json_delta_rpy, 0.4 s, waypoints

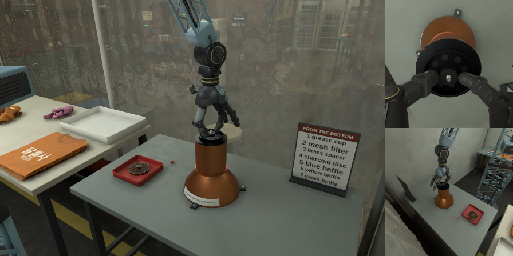R 487 -539 267, 1 -1 -100, 80 -60 1, 31, tips 0 -28 175, 30 107 170, 0 26 177, -30 109 169. Camera -402 -689 693, 88 22 -42, 22 -97 -3

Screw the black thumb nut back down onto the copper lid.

{"arm": {"position": {"x": -0.3, "y": 0.4, "z": 0.0}, "rotation": {"roll": -0.1, "pitch": 0.1, "yaw": 52.4}, "grip": 0.23, "thumb": {"thumb_x": 0.0, "thumb_y": -2.0, "thumb_z": 1.0}, "index": {"index_x": 0.0, "index_y": 14.7, "index_z": -10.1}, "middle": {"middle_x": 0.0, "middle_y": 2.0, "middle_z": 1.0}, "ring": {"ring_x": 0.0, "ring_y": 12.6, "ring_z": -9.4}}}
